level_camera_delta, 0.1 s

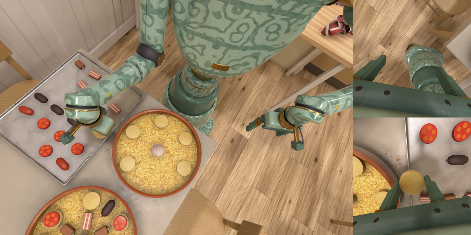R -162 674 195, 0 100 0, -91 0 41, 51. L 425 628 204, 0 100 1, -99 -1 12, 110. Base. Camera 1518, 14 93 35, 99 -15 0

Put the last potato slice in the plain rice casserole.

R541495462500500500498 L500500500 B500500500
